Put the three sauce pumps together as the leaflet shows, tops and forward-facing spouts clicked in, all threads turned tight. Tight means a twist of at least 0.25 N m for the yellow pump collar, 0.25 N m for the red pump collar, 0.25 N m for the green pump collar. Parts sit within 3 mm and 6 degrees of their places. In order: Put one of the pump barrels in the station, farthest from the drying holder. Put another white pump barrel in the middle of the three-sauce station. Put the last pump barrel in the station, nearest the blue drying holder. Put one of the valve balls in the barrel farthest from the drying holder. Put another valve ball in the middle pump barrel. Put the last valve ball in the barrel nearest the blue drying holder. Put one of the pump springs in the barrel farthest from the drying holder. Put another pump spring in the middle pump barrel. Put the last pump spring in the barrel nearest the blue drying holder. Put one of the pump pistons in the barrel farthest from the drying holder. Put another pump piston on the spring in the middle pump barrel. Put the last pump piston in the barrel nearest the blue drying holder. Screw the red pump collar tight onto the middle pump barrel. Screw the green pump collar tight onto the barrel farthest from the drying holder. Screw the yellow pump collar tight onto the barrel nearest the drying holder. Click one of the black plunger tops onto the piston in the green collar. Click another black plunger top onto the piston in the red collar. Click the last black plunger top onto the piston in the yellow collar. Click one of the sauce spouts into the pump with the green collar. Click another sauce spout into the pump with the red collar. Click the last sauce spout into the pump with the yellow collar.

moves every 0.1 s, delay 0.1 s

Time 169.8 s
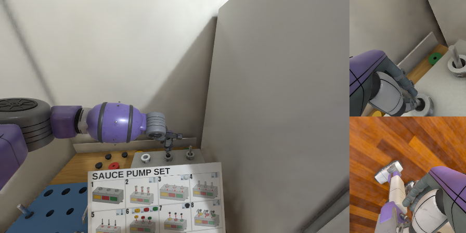C527 R549719188474551582475579444029t515525624i521569625m504569626r488570622e573601168 L497601357500600500481500402002t515462624i524446626m506444625r490458556e424534304

L500506500e502499501
L500506500t500491497m500506497r500499499
L500505500
L500505500
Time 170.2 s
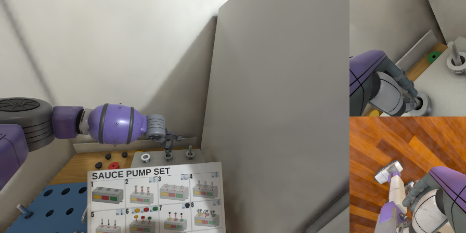C527 R548719188474551582475579444029t515525624i521569625m504569626r488570622e573601167 L497603357500600500481500402002t515462624i524446626m506444625r490457556e424534304

L500506500
L500506500
L500504500
L500502500
